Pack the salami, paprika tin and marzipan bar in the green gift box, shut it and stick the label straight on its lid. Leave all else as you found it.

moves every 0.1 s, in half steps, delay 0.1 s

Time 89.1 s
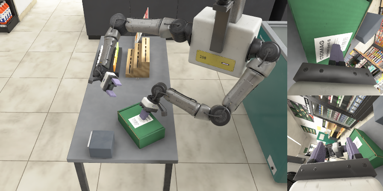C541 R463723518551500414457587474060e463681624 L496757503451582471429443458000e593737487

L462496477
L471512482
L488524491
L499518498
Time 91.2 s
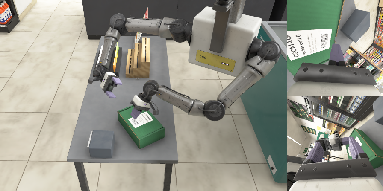C541 R463723518551500414457587474083e463681624 L487746497450582471430442458001e585728486

L532424518500500500540
L529430518500500500540
L519458511500500500540
L507484505500500500540
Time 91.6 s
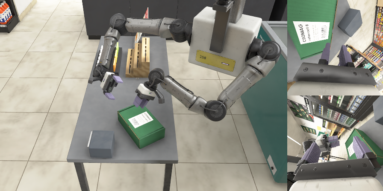C541 R463723518551500414457587474094e463681624 L493731501450582471430442459037e585726484

L500498500502500499540
L498500501500500500540
L500500500500500500534
hold
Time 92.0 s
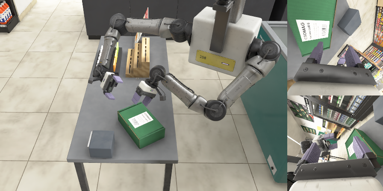C541 R463723518551500414457587474094e463681624 L493730501450582471430442459073e584726484

hold
hold
hold
hold
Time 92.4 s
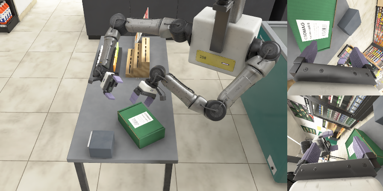C541 R463723518551500414457587474094e463681624 L493730501450582471429443458094e584726484

hold
hold
hold
hold
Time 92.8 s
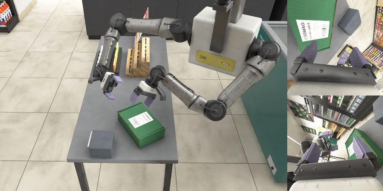C541 R463723518551500414457587474094e463681624 L493730501450582471429443458094e584726484

hold
hold
hold
hold
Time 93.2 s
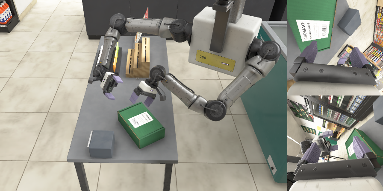C541 R463723518551500414457587474094e463681624 L493730501450582471429443458094e584726484

done
